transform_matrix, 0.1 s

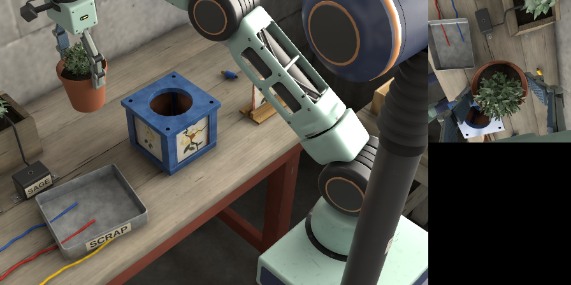R 646 140 237, 0 -1 -100, 100 0 0, 106. Base. Camera -294 657 1025, 51 -50 -70, -69 -72 0
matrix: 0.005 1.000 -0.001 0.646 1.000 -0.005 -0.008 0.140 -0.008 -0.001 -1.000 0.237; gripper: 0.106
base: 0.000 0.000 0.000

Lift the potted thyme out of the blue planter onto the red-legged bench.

matrix: 0.004 1.000 0.007 0.657 1.000 -0.004 -0.004 0.153 -0.004 0.007 -1.000 0.189; gripper: 0.098
